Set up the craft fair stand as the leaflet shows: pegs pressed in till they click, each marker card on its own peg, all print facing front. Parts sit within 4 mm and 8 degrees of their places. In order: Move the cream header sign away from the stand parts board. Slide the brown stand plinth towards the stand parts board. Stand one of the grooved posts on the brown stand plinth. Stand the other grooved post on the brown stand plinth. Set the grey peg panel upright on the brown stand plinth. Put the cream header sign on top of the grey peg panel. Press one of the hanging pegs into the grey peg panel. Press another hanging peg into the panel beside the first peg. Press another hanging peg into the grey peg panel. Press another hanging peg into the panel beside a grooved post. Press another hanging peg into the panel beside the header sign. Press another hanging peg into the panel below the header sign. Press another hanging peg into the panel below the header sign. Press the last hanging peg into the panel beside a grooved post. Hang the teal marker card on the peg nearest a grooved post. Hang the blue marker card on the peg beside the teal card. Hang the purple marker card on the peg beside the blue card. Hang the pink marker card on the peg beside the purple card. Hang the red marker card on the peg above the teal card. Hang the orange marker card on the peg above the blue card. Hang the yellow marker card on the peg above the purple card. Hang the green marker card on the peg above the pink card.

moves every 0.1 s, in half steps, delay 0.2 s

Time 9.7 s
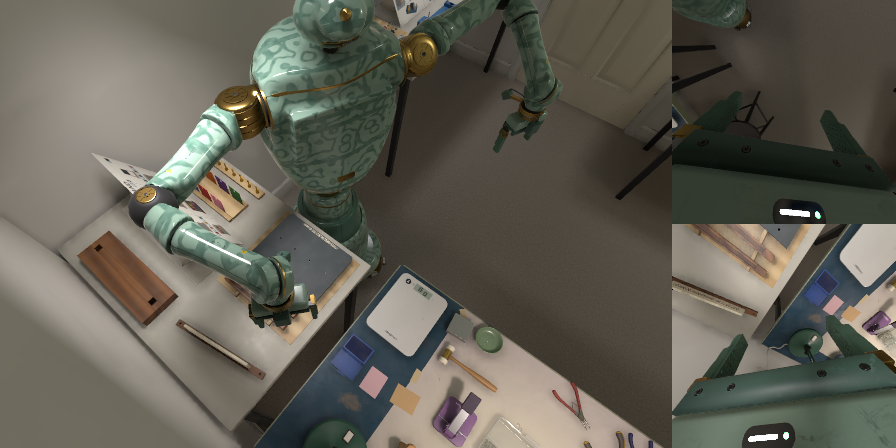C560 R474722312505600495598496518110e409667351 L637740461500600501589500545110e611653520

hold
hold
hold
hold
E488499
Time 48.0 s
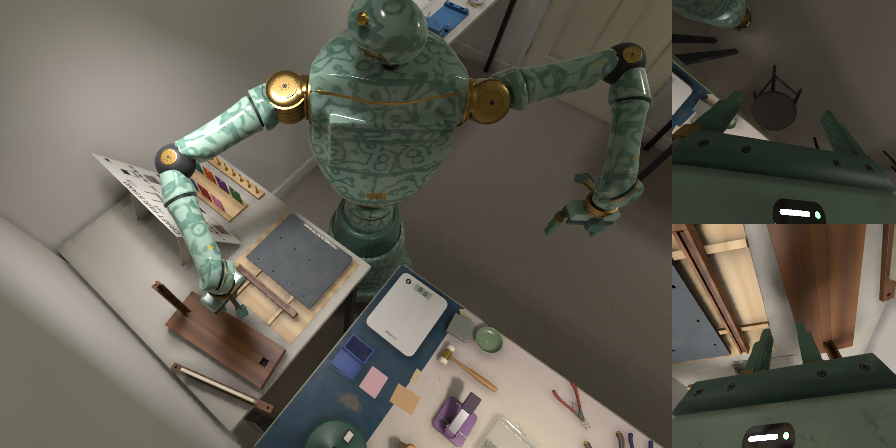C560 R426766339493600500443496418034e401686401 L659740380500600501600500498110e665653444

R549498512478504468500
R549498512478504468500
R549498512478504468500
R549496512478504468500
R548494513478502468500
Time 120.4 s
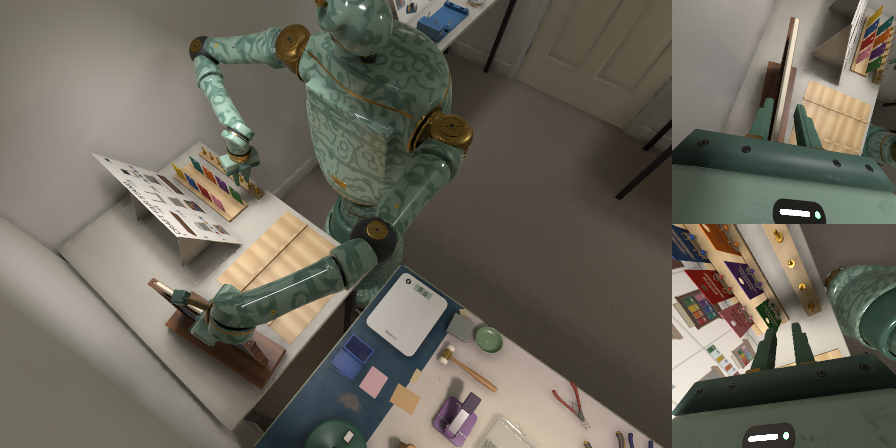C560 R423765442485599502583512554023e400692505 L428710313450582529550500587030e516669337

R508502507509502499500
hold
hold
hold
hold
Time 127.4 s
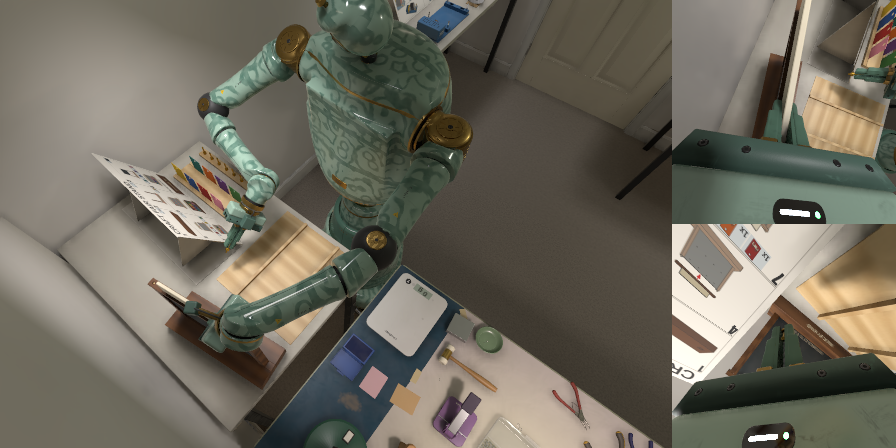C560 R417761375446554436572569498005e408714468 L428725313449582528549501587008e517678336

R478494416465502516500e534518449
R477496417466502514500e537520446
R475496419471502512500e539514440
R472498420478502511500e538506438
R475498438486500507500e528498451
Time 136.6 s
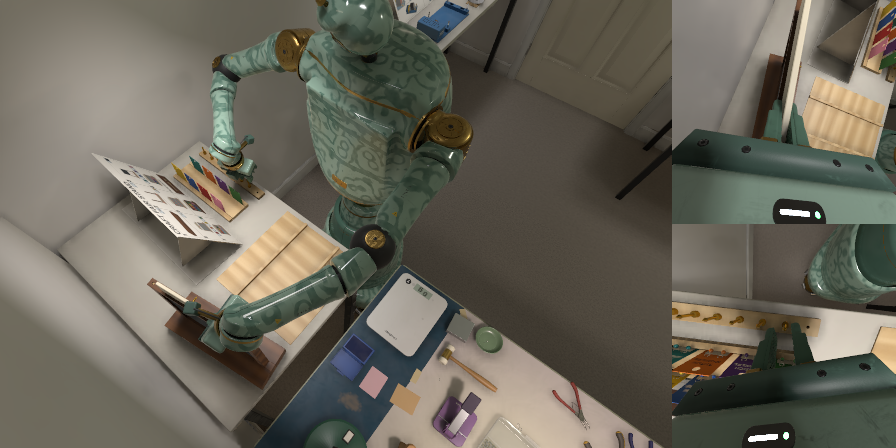C560 R421777453508597521594500465022e411711513 L428725313449581528549501587008e516678337

hold
R499500497
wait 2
R500518500e510514502
R500536500
R500542500499500502500
R498536499
R499522497
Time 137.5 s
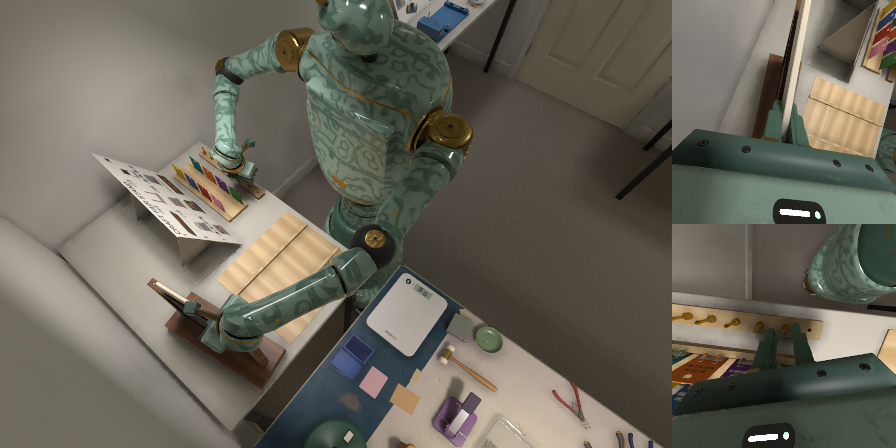C560 R421783453507597521594501465022e413714513 L428725313449581528549501587008e516678337

hold
hold
hold
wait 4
R498498499500500500478
hold
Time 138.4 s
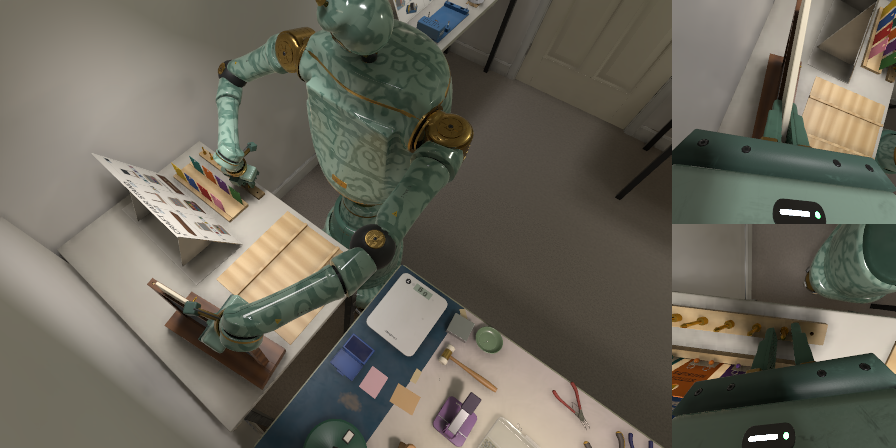C560 R421786453507598521594501465017e414716513 L428725313449581528549501587008e516678337

hold
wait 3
R499490497
R499470497
R499446497501500498500
R499422497
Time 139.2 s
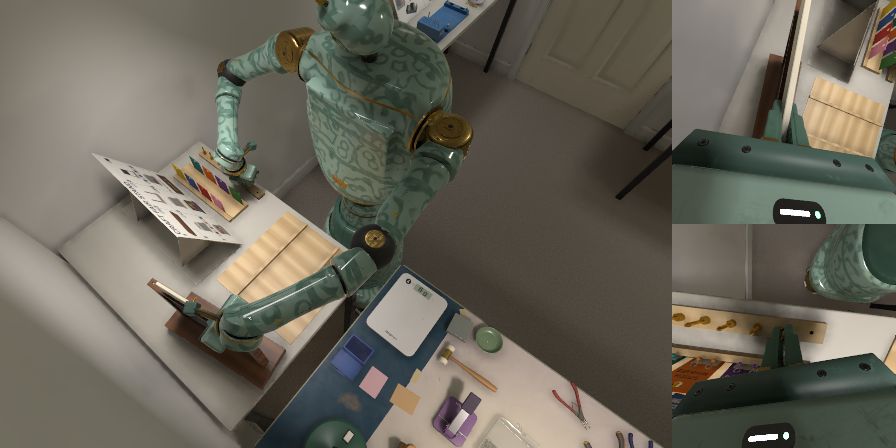C560 R421782453507598520594501465005e413714513 L428725313449581528549501587008e516678337

R503414482497498501500
R509422456490498509500
R515446435481496514500
R519476421474496517500e504534463
R522498414470494520500
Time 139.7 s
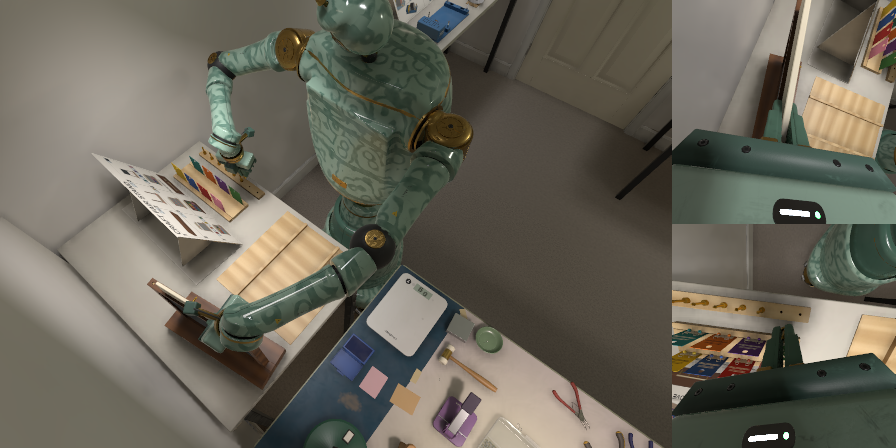C560 R423763445501599513594504466005e408708510 L428725313449581528549501587008e516678337

R523504412469494522500
R521502411469494524500
R521502411469496524500
R519500411469496522500
R513500408469494522500
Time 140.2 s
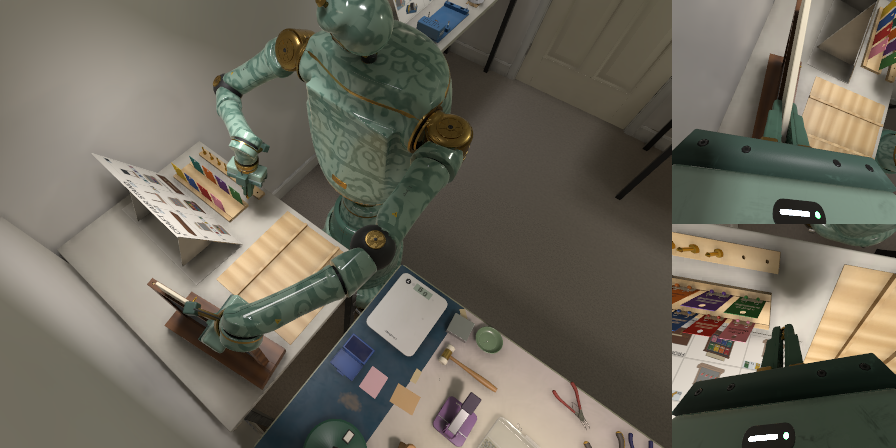C560 R429763420479596482593515467005e413721497 L428725313449581528549501587008e516678337

R510500407469494522500
R506498405469494524500
R502496404467494523500
R499494402467494523500
R495494401468494521500
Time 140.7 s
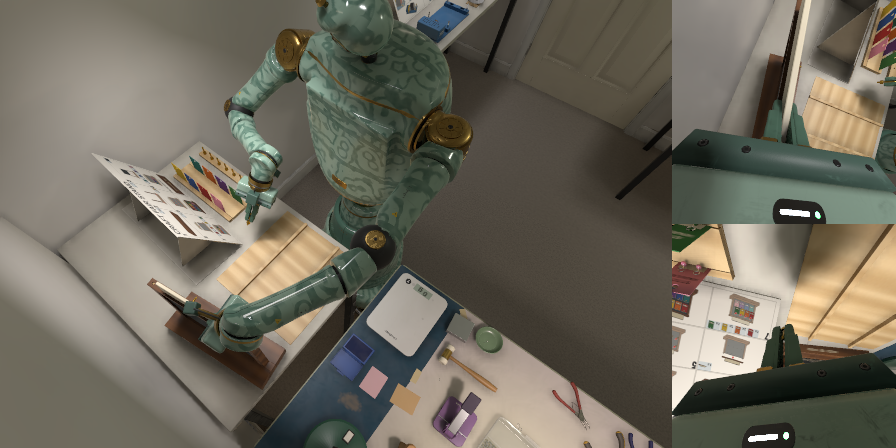C560 R431762398463583459591524466005e421731485 L428725313449581528549501587008e516678337

R491494399469494522500e505500450
R486492397469494522500e502494447
R482490396468494521500e502492447
R480490395468494521500e505492444
R479488397469494524500e509490441
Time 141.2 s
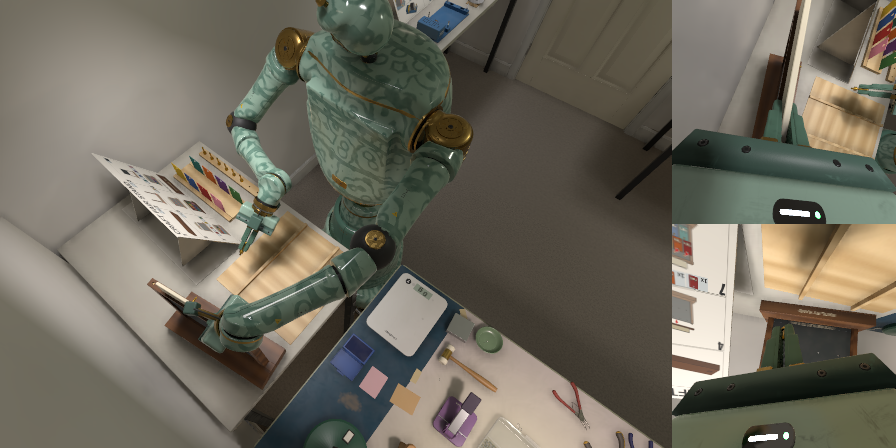C560 R429760371451559436587532462005e423731471 L428725313449581528549501587008e516678337

R479488397469494524500e512490438
R477488396469494522500e518488434
R476490400473494519500e521486433
R474492405478496517500e523480432
R474496425485496511500
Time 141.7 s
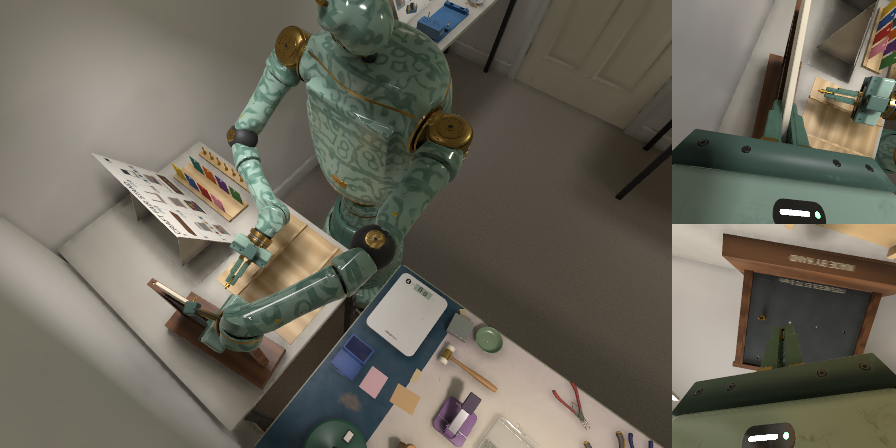C560 R424756344444529422581537456005e427728453 L428725313449581528549501587008e516678337

R478496448
R482500469
R488500482500500500500
R493502491
R497502492
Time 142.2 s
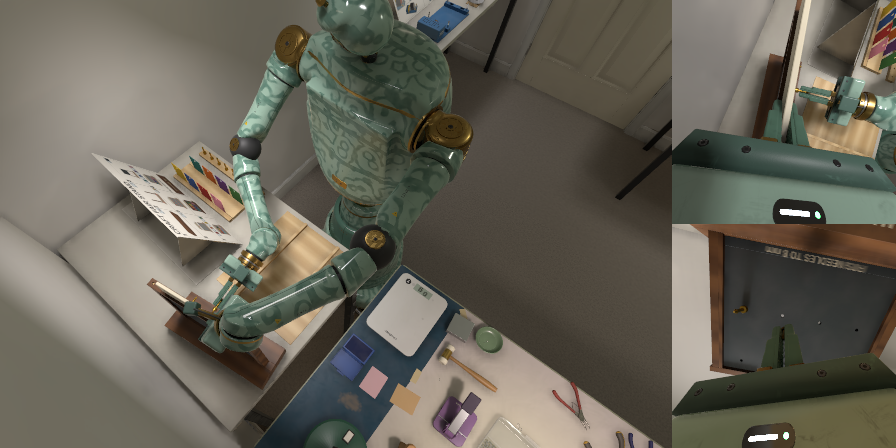C560 R419755331444520419580538454005e431725443 L428725313449581528549501587008e516678337

hold
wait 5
R498502499
R498504499
hold
hold
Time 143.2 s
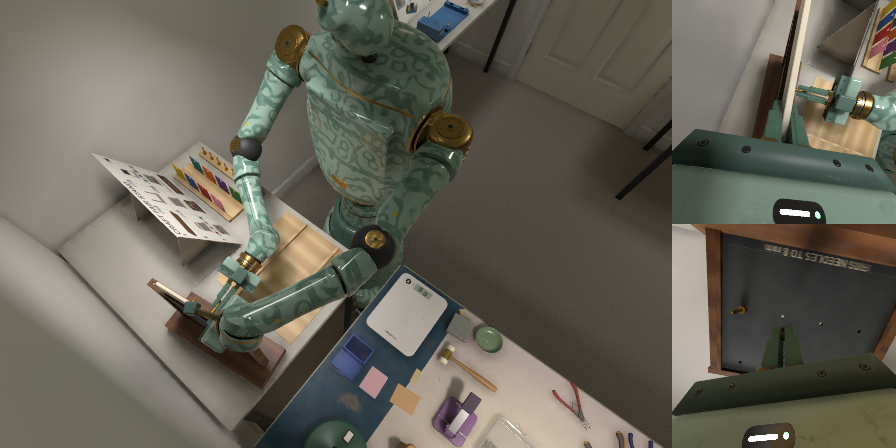C560 R418755330444520419580538454005e431724443 L428725313449581528549501587008e516678337

hold
R493510497
R487518495500502500500
R488518493
R490514492
R490508492
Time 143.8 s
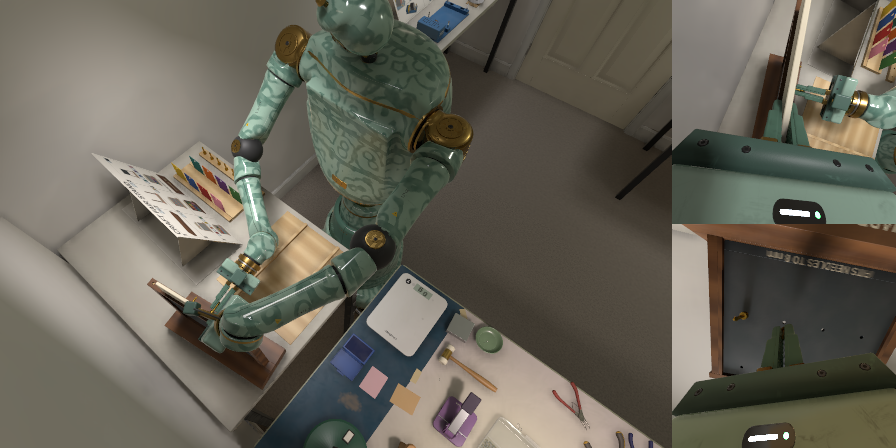C560 R417758330444520420580539454005e433724441 L428725313449581528549501587008e516678337

R491504490
R493502491
R495500491
R496502494
R496502494
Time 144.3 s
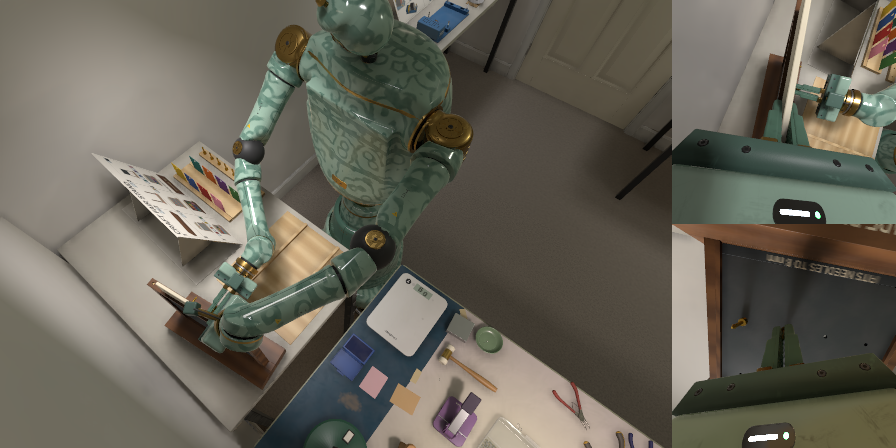C560 R415759328444520420580539454005e434724439 L428725313449581528549501587008e516678337

R495502491
R493502491
R492502488
R489500485
R489500485
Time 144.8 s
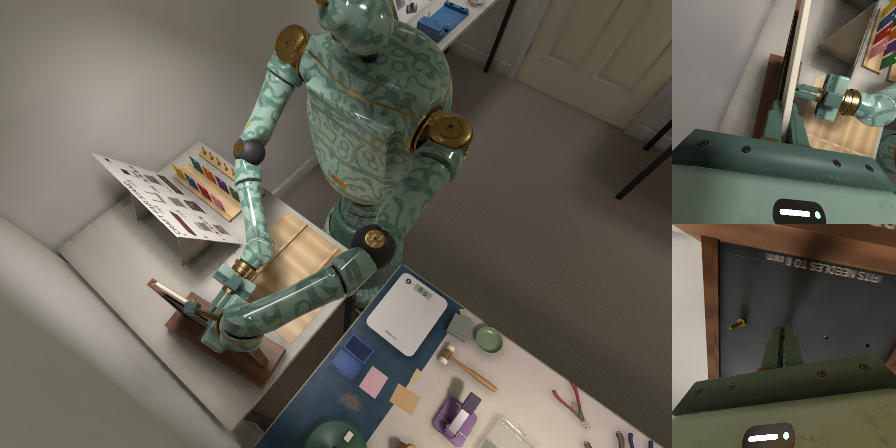C560 R415759327444520420580538454005e435723438 L428725313449581527549501587008e516678337

R489500485
R491500485
R489500485
hold
hold
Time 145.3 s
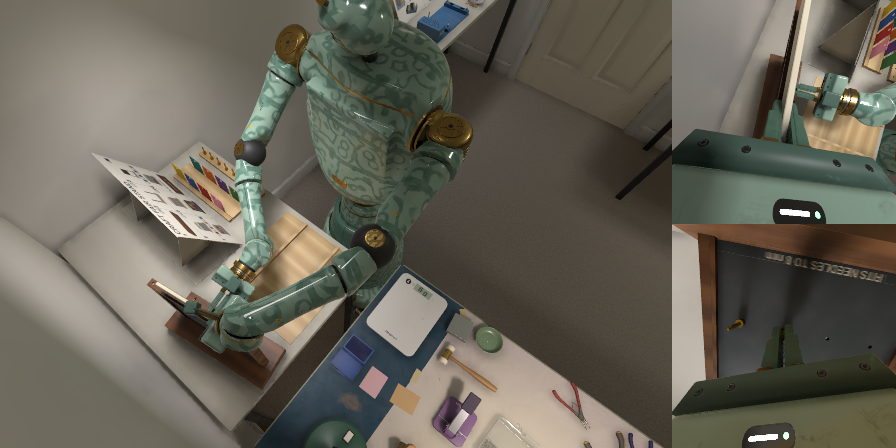C560 R414759326444521420580538454005e435722437 L428725313449581527549502587008e516678337

hold
R494500493
R499500502
R502500505e491498505
R502500505e492498503
R503500503
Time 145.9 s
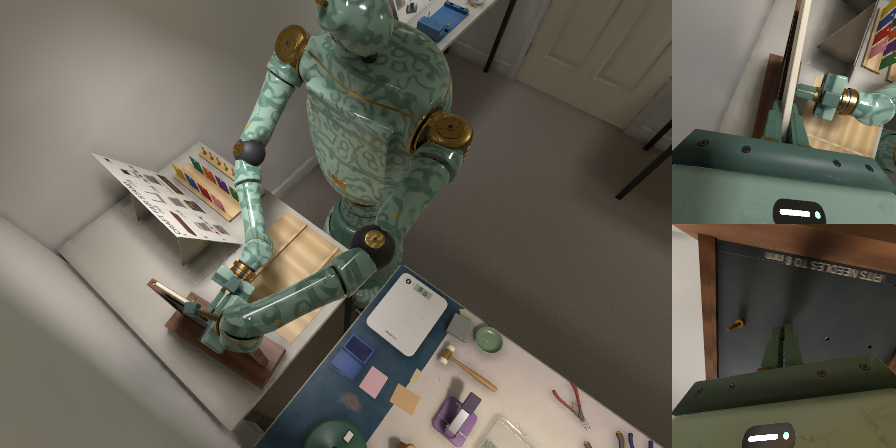C560 R414759326444520420580538454005e434722438 L428725313449581528549501587008e516678337

hold
hold
R503502503500500500517
hold
hold
hold
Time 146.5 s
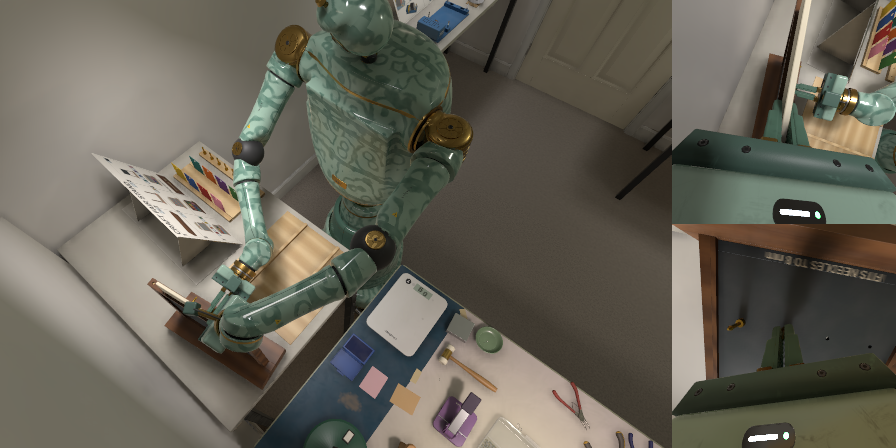C560 R415759327444520420580538454022e434722438 L428725313449581528549501587008e516678337

hold
hold
R506502511
R520502536
R530504560505500498500
R529504578511500494500
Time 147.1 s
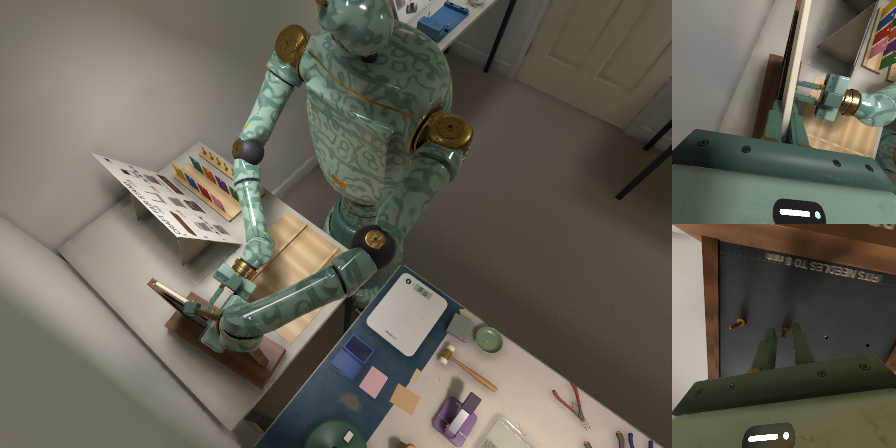C560 R416759329444520420580538454022e432725442 L428725313449581528549501587008e516678337

R517504587518502488500e461514575
R504506592526502484500e456502573
R497508594532502480500e456494571
R494508595532502479500e462490567
R494506595532502479500e466488562
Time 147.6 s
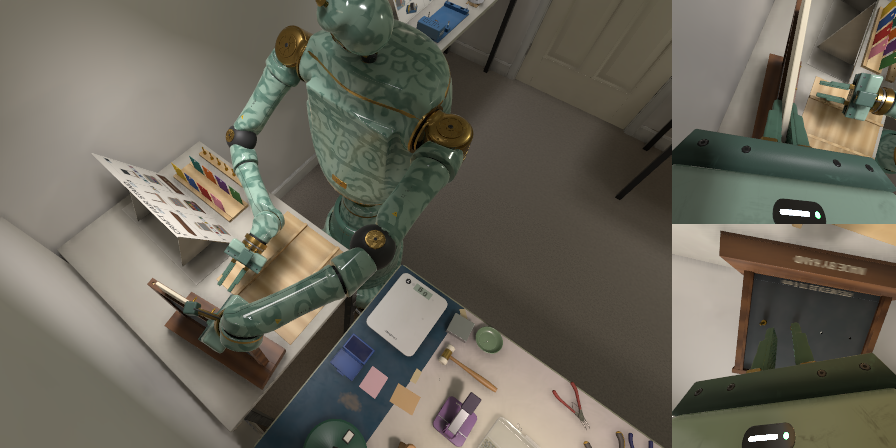C560 R420760352446538425583537459022e422728462 L428725313449581528549501587008e516678337

R496506595534502479500e470486559
R495506597534502479500e471482555
R495504597534502479500
R495504597534502479500
R495504597535504477500
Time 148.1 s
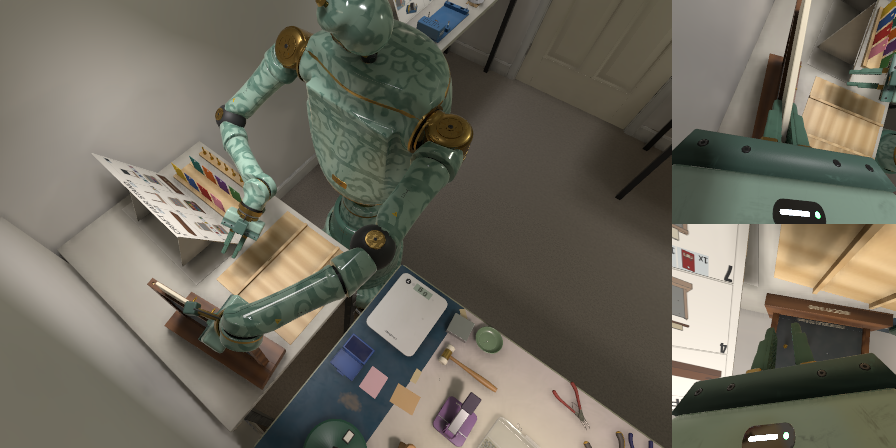C560 R419761378455567441589532468022e414723478 L428725313449581528549501587008e516678337

R494504599535504477500
R496504600535504477500
R496504602535504477500
R494504601534504479500
R493504603535504477500
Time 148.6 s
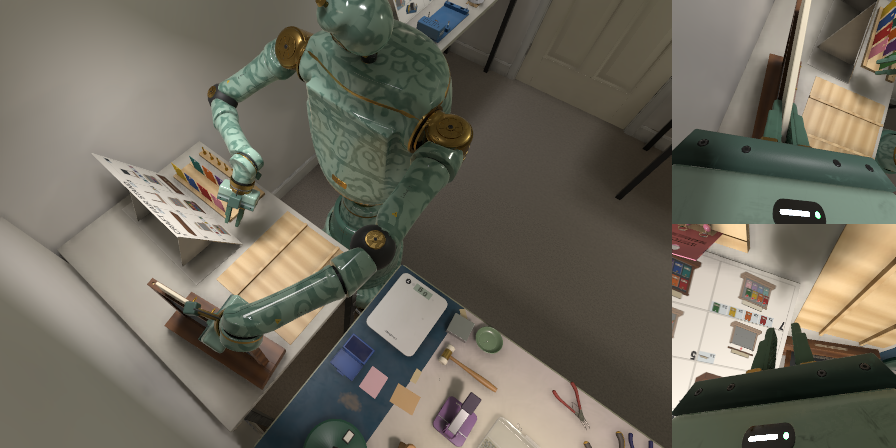C560 R418762405470589466594522475022e408715492 L428725313449581528549501587008e516678337

R492504605535506477500
R491506607533506477500
R490508606533506477500
R489508608533508477500
R487508607533510477500
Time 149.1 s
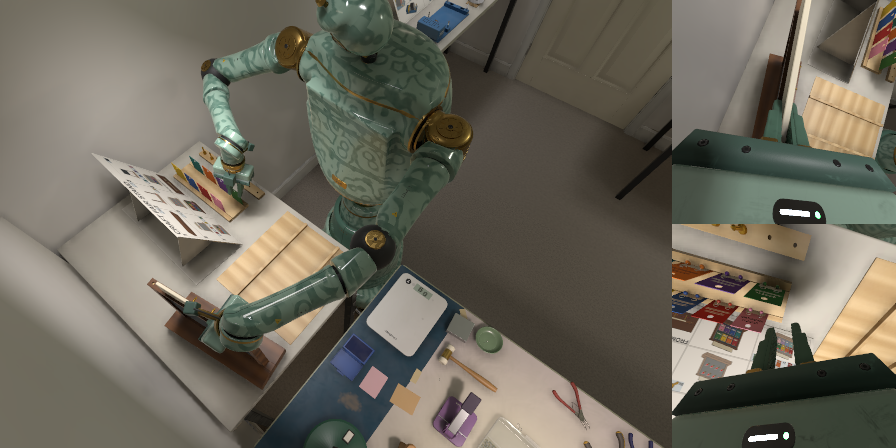C560 R416763436490599498597510477022e405703507 L428725313449581528549501587008e516678337

R488522599530508480500
R489542580526506484500
R491550555517504490500
R495544524
R499532504502502501500
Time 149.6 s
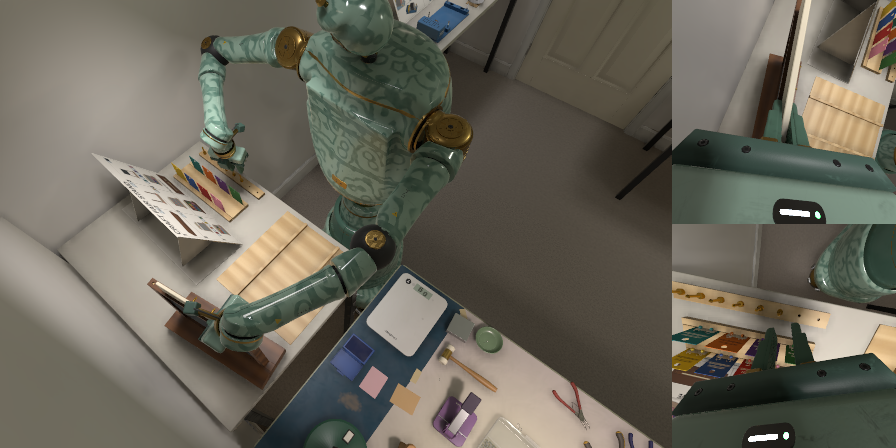C560 R414770458505598521596501472022e406697517 L428725313449581528549501587008e516678337

R501520498
R498510499
R498504499
R499502497
hold
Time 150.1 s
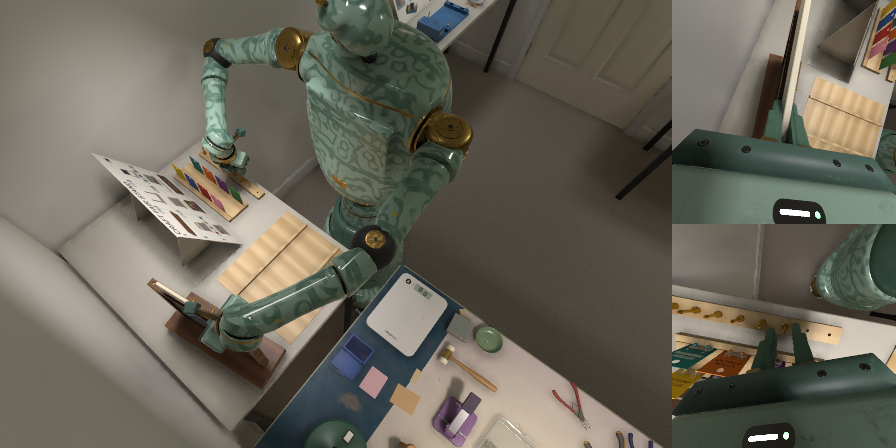C560 R413776460506597522596501471022e407699516 L428725313449581528549501587008e516678337

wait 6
R497518497
R497534497
R497540497501498498500
R498538499
R499524497
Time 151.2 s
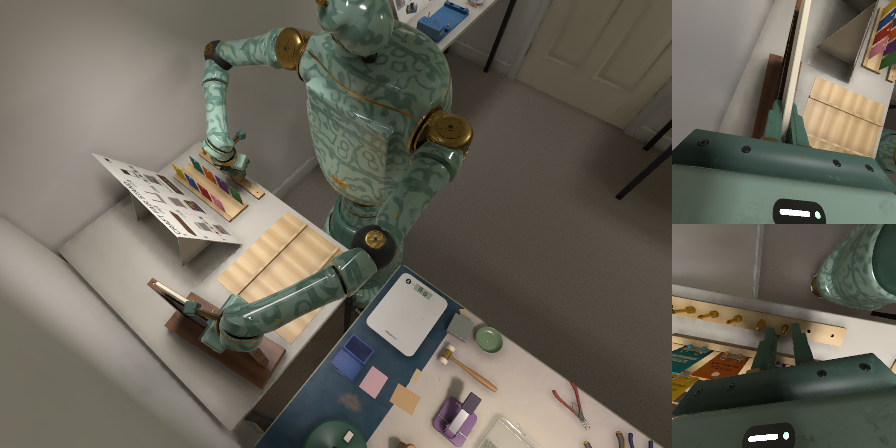C560 R413781460506597522596501471022e407702515 L428725313449581528549501587008e516678337

hold
hold
hold
R500500500500500500478
hold
hold
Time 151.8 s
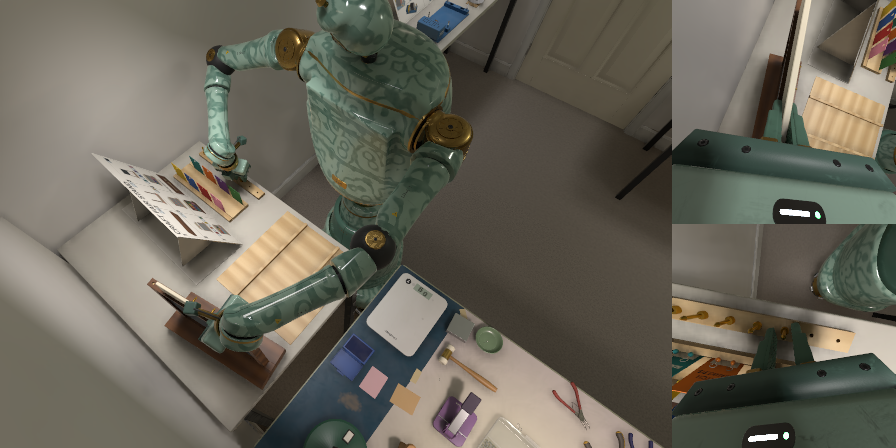C560 R413785460506597522596500472017e408704514 L428725313449581528549501587008e516678337

hold
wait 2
R499488497
R499470497
R499446497
R501422498
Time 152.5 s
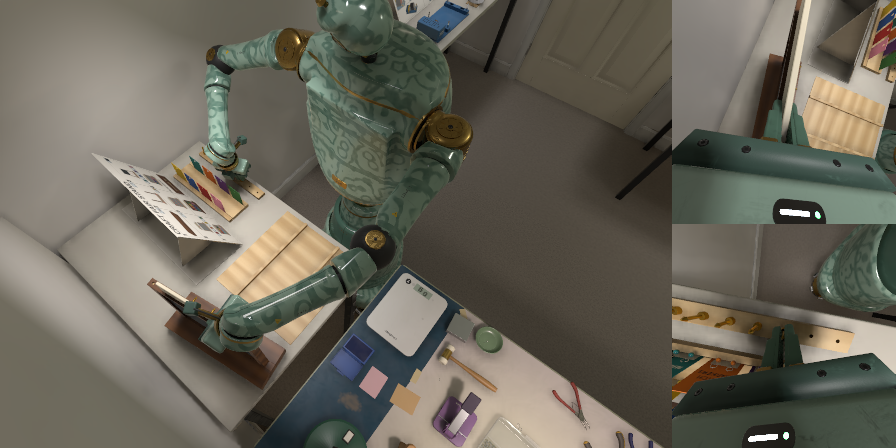C560 R413784460506597522596500472005e407702515 L428725313449581528549501587008e516678337

R503416482497500501500
R508424454489500506500
R514446424481498514500
R517476404474496517500
R517496393470496520500
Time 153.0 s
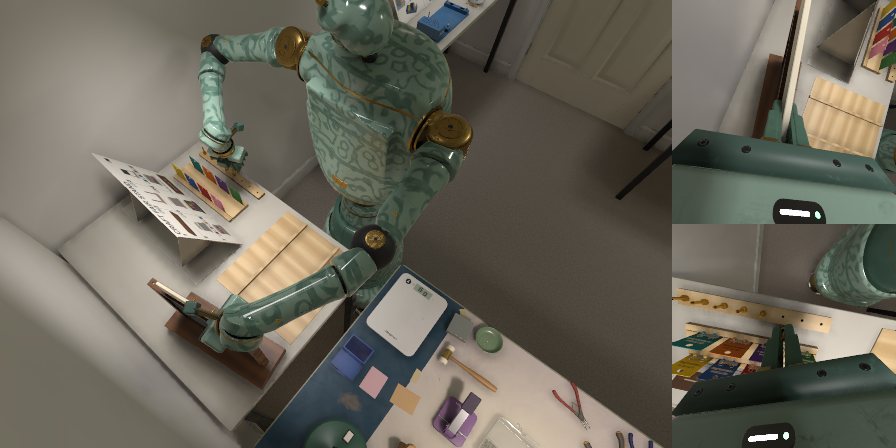C560 R415763451500599514596504472005e405697514 L428725313449581528549501587008e516678337

R519502389468498521500
R518502391468498521500
R520502392468496521500
R520502392468496521500
R518500391468496521500
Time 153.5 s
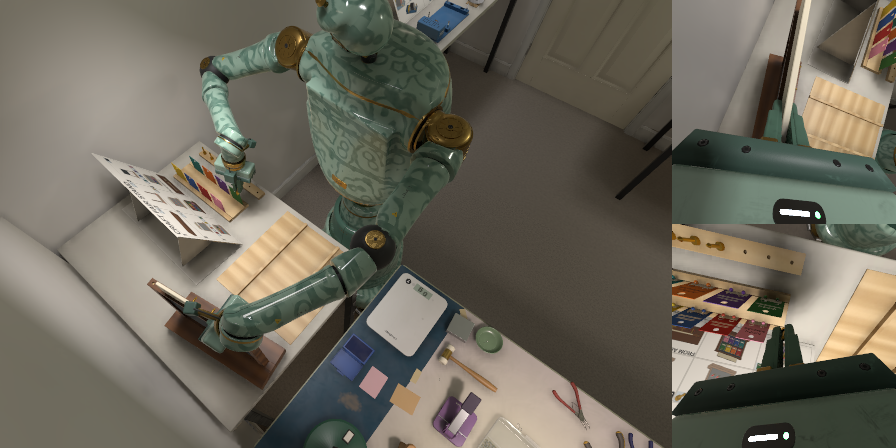C560 R420763425483598489595513472005e405709498 L428725313449581528549501587008e516678337

R519500389468496521500
R519498389468496521500
R519496389468496521500
R516496390468496521500e530530437
R516496390468498521500e528524436
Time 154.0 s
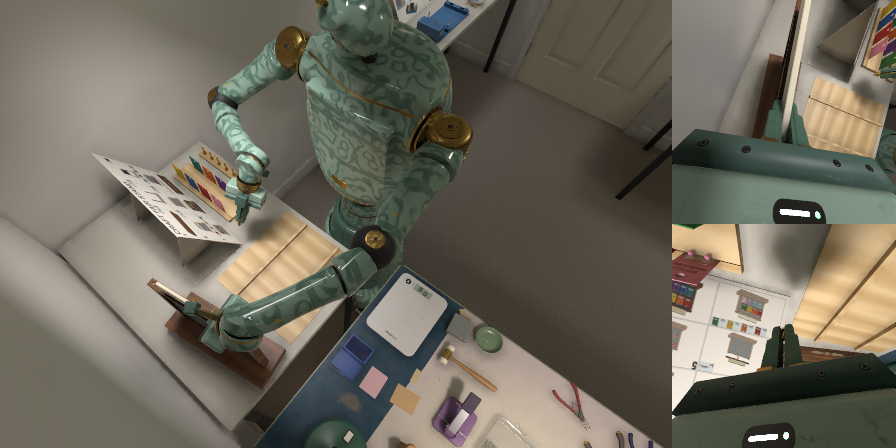C560 R425762397466586462592523470005e412722481 L428725313449581528549501587008e516678337

R516492390468496521500e531520435
R517492388468496521500e531516435
R515490389468496521500e531510433
R516490390468496521500e534504432
R516490392468496521500e537500431
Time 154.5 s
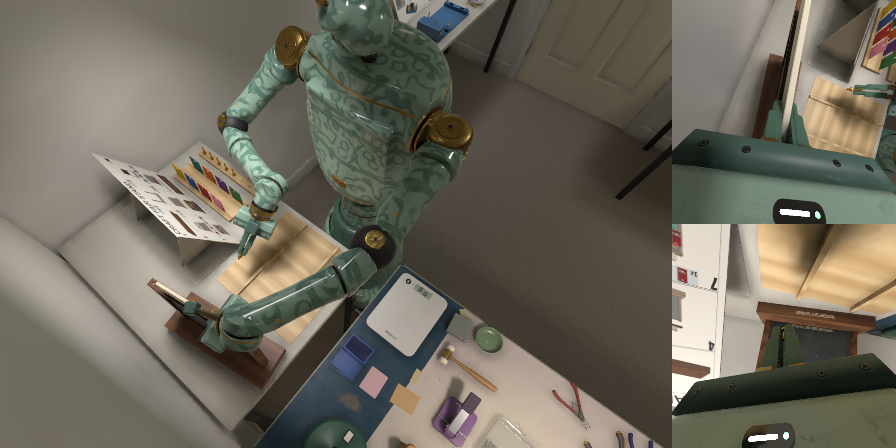C560 R430760367452563439588531464005e421727462 L428725313449581528549501587008e516678337

R516488392468496521500e542496428
R516490392468496521500e547494426
R510490396471496518500e550488425
R500492403477496514500e548480429
R491494421485496509500
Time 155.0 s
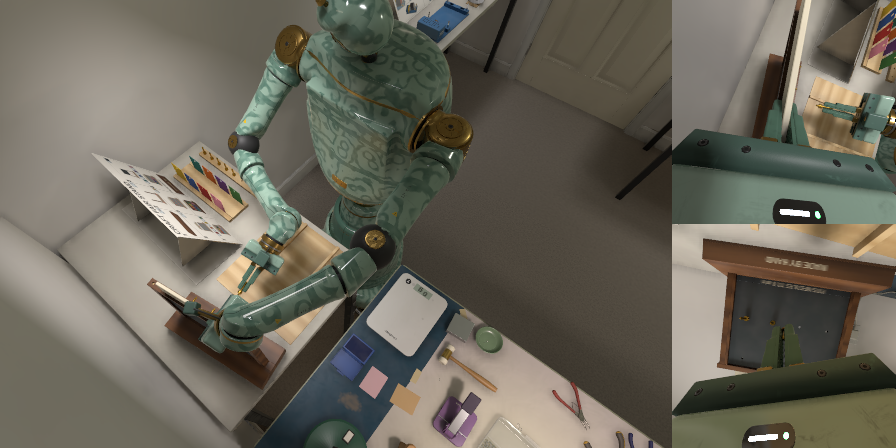C560 R435756336444530423582536455005e433725442 L428725313449581528549501587008e516678337

R485498446494498504500
R487500469
R490500483499500502500
R493502491
R494504493
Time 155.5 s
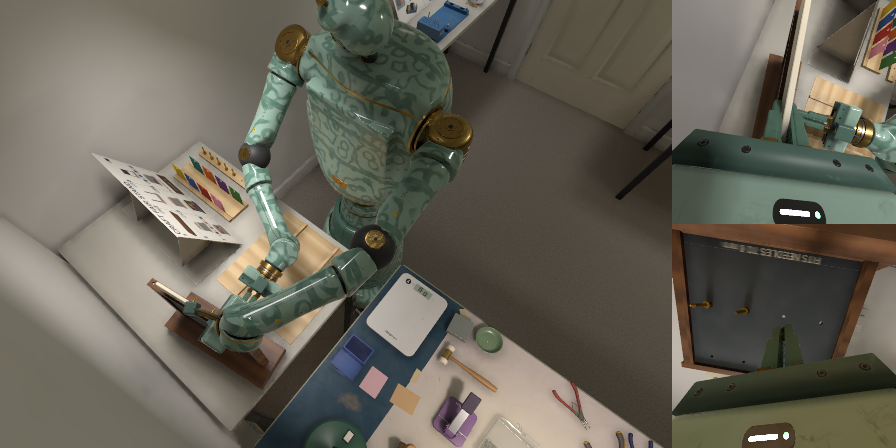C560 R433755323444522420581536453005e440721432 L428725313449581528549501587008e516678337

hold
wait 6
R498502499
hold
hold
hold
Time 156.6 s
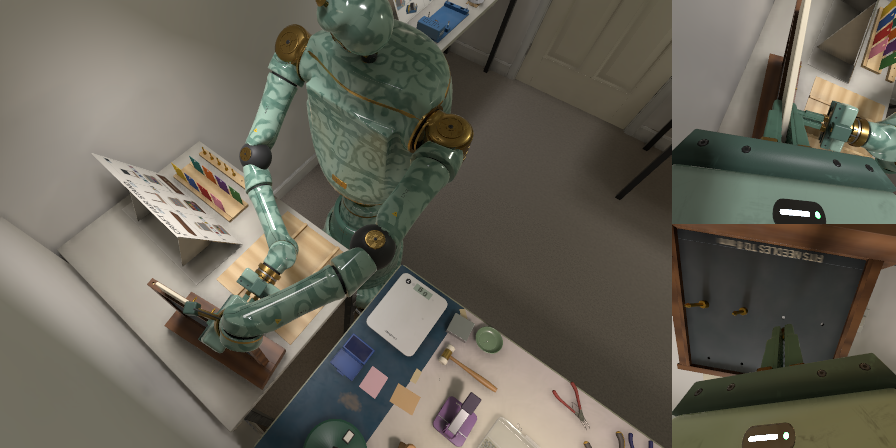C560 R432755322444522420580537453005e440721432 L428725313449581528549501587008e516678337

R494510498
R489520496501498498500
R490518494
R490512492
R493508491
R493504491
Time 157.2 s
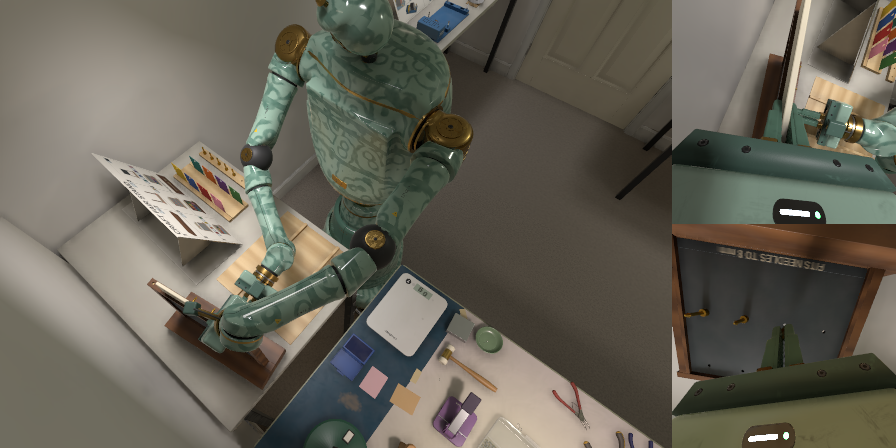C560 R430759321445522420581536454005e441720431 L428725313449581528549501587008e516678337

R492502493
R495500491
R495502491
hold
R494500493
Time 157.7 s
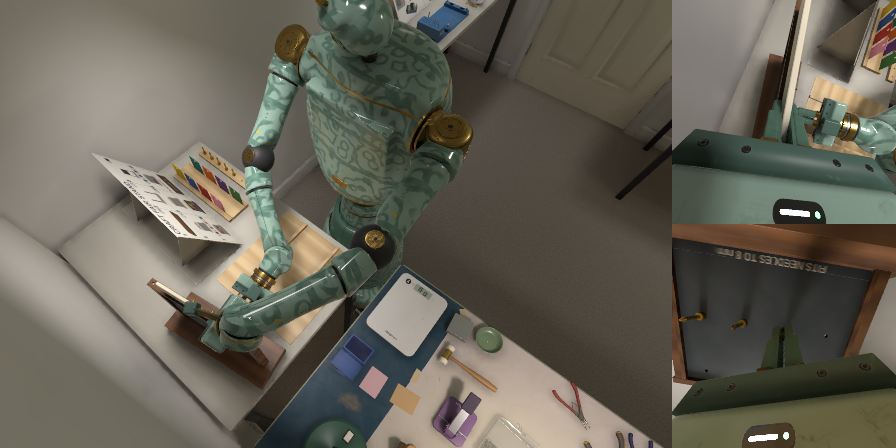C560 R429759320445522420581536454005e443719429 L428725313449581528549501587008e516678337

R493500491
R492500488
R489500485
R490500483
R489500485
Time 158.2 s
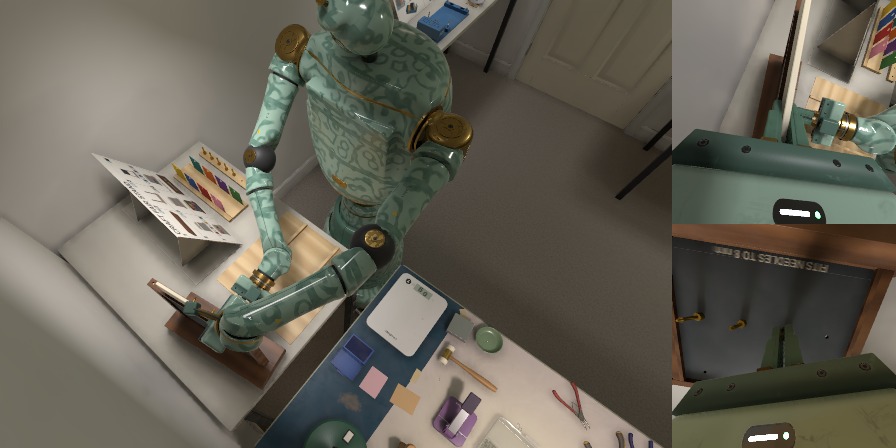C560 R429759318445523420581536454005e444719428 L428725313449581527549501587008e516678337

R490498487
R489498485
hold
hold
R494500493
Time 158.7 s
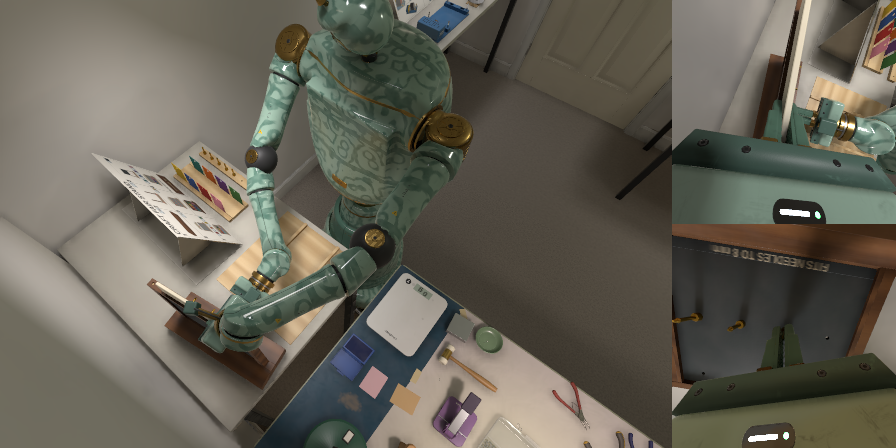C560 R428759318445523420581536454005e445718427 L428725313449581527549502587008e516678337

R498500499
R500500504
R502500505
hold
hold
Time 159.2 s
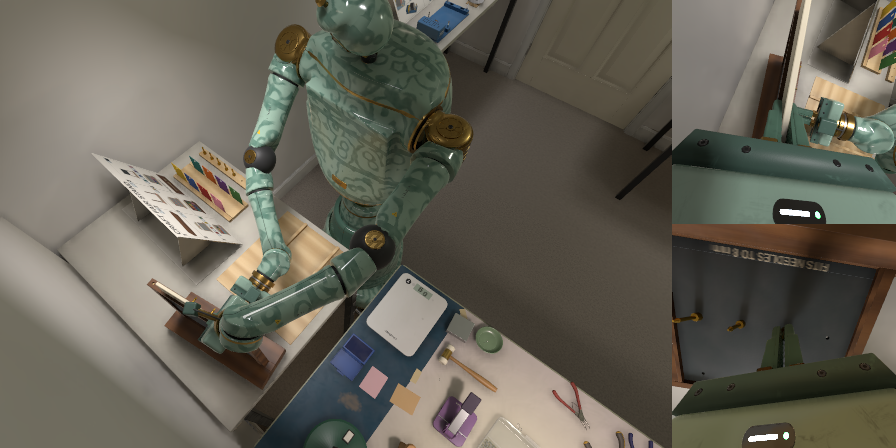C560 R428759318445523420581536454005e444719428 L428725313449581528549501587008e516678337

R501500503500500500517
hold
hold
hold
hold
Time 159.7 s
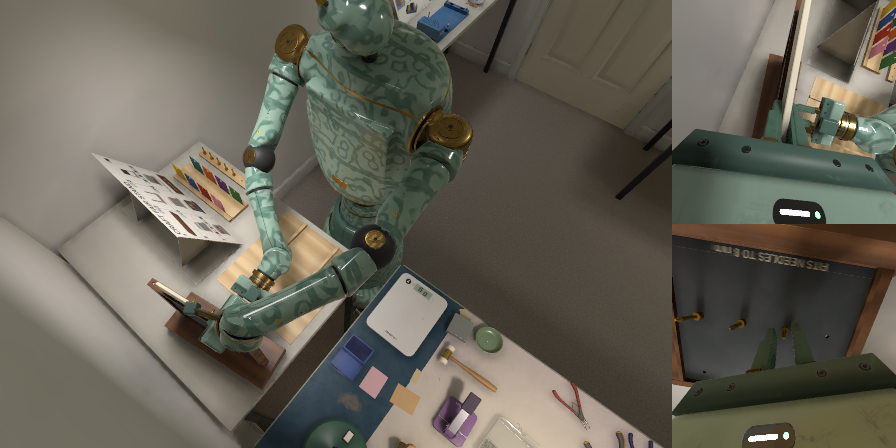C560 R429759319445522420581536454022e443719429 L428725313449581528549501587008e516678337

hold
R501502503
R514502523e482510517
R525502545e467520539
R526504564504498495500e453526557
R517504576511496489500
R499502577516492483500
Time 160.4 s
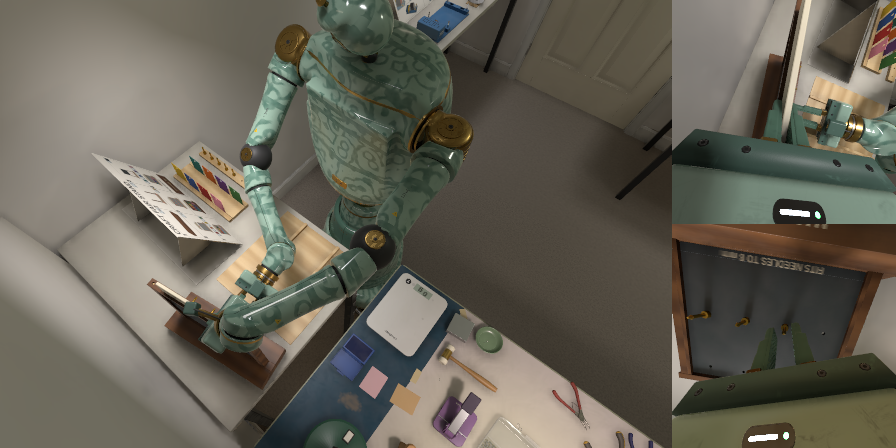C560 R432759326445523420582536455022e437723436 L428725313449581528549501587008e516678337

R484502576521488476500
R479502573523486475500e422474570
R478500575523486475500e425464567
R477502577524488473500e432458567
R478502582526490474500
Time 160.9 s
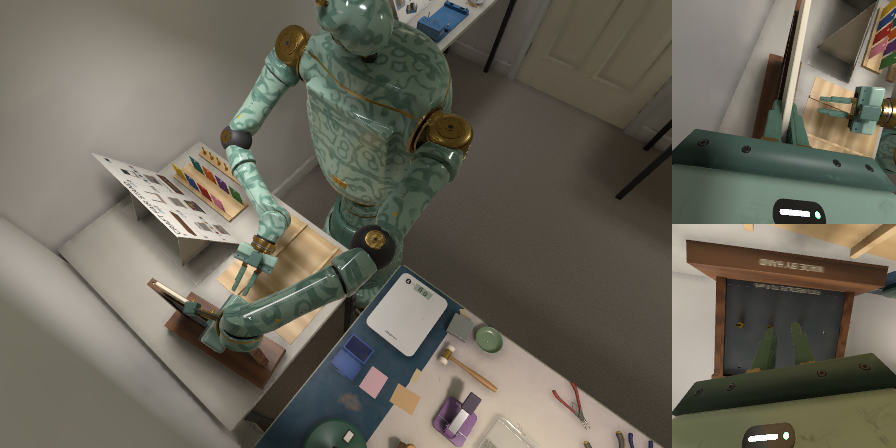C560 R431759347459545421591527468022e417720456 L428725313449581528549501587008e516678337

R477502588528492474500
R478502591529494475500
R477504594531496478500e457444563
R476508598532500479500e463444560
R477508601532502479500
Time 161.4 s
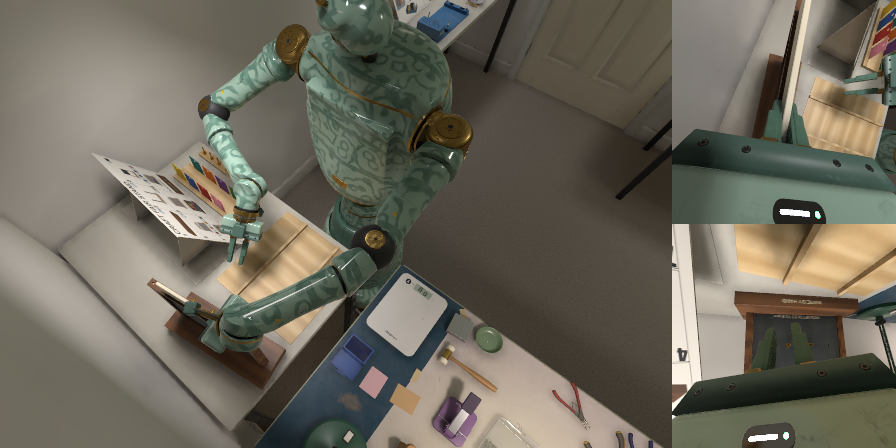C560 R425759370478570432597512480022e404708474 L428725313449581528549501587008e516678337

R478508603533504481500
R478508603535506484500
R478508603536506485500
R478508603536506485500
R477508605536508486500
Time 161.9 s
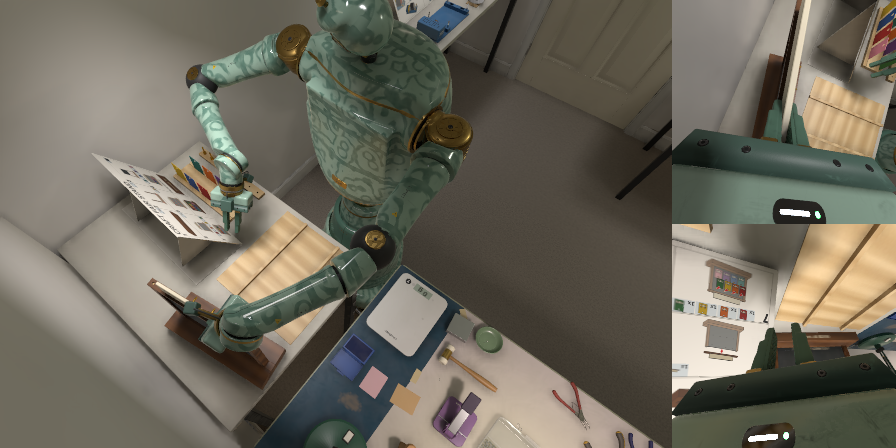C560 R418762401490591460598501479022e398696490 L428725313449581528549501587008e516678337

R479510606536510486500
R479508606538510487500
R479508606537508489500
R480506604535508488500
R479506606536510486500
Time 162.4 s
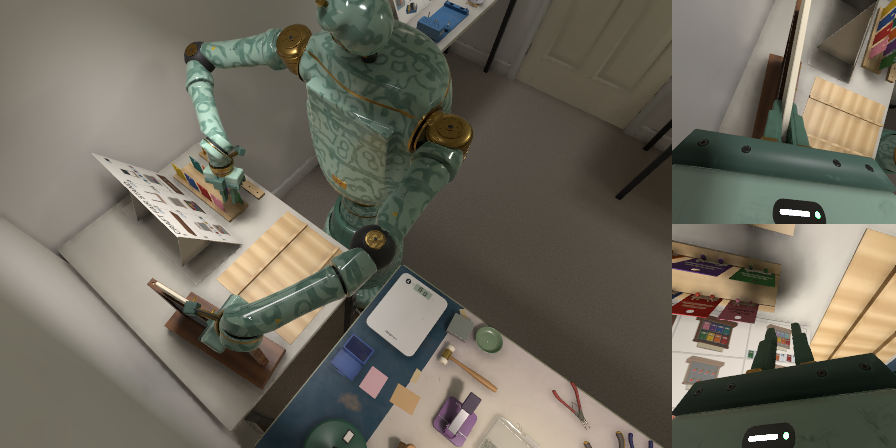C560 R412764429499600490596498472022e398688503 L428725313449581528549501587008e516678337

R477506605538510487500
R479506606537508489500
R479508599534508490500
R483526584530508490500
R486546561522506494500
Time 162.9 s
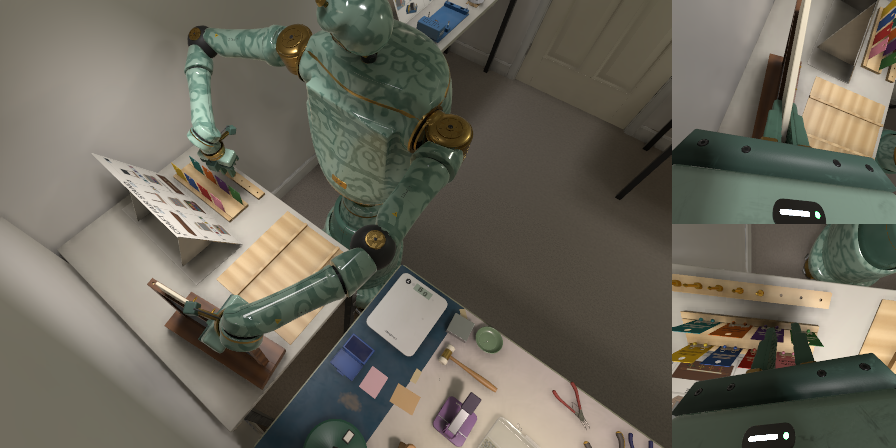C560 R407765458509597521593499464022e401684513 L428725313449581528549501587008e516678337

R491546533
R496536511e498510488
R498524499502500501500e496504488
R499514497
R501508498
